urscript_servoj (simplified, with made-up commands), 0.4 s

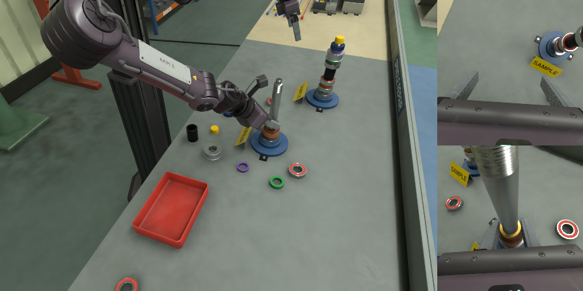R joints 51 42 -110 91 8 -10 -119, 464 -42 916, 46 61 -64, 80 -60 0, 36. L joints -18 -1 9 122 49 -83 -28, 380 364 1020, 30 17 -94, 50 -87 0, 110. Torso joints 945. Base. Camera 648 -691 1477, -35 61 -71, 88 48 -1
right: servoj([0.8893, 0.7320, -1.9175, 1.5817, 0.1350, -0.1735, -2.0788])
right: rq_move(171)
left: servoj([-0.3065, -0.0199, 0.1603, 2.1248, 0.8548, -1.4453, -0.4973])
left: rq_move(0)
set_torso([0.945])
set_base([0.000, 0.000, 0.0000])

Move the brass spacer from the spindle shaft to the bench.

right: servoj([1.0345, 0.8830, -1.8803, 1.8605, -0.0120, -0.2787, -2.0168])
right: rq_move(252)
left: servoj([-0.3067, -0.0254, 0.1634, 2.1239, 0.8529, -1.4418, -0.5009])
set_torso([0.946])
set_base([0.000, 0.000, 0.0001])
